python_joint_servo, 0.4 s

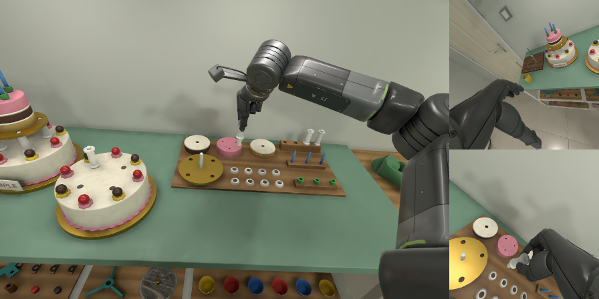R joints 129 67 -109 98 -110 79 -118, 548 -423 166, 0 -1 -100, 86 -50 1, 5, tips 15 33 124, 16 60 126, 7 45 64, -10 42 58, -22 42 52. L joints 149 65 -98 94 96 -94 28, 462 372 356, 0 0 -100, -100 0 0, 96, tips 15 12 123, 21 -106 124, 4 -106 125, -13 -107 122, -28 -104 102. Torso joints 196. Base. Head -35 30. Camera 140 -52 475, 63 -50 -59, -57 -82 8
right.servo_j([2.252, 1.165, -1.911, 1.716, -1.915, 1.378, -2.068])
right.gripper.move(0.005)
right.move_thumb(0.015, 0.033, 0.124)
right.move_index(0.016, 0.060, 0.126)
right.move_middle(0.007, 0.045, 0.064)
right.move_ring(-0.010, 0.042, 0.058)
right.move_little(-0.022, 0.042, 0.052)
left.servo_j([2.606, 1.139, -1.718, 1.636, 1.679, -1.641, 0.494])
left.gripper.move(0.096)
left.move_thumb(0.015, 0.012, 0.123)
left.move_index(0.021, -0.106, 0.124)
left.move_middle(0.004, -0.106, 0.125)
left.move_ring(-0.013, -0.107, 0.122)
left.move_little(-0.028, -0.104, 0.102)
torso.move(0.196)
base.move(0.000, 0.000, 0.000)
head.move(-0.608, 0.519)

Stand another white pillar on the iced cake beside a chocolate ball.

right.servo_j([2.237, 0.944, -1.878, 1.769, -1.836, 1.350, -1.991])
right.gripper.move(0.000)
right.move_thumb(0.015, 0.040, 0.122)
right.move_index(0.017, 0.051, 0.123)
right.move_middle(0.006, 0.045, 0.064)
right.move_ring(-0.011, 0.042, 0.057)
right.move_little(-0.021, 0.042, 0.052)
left.servo_j([2.605, 1.139, -1.719, 1.637, 1.679, -1.640, 0.494])
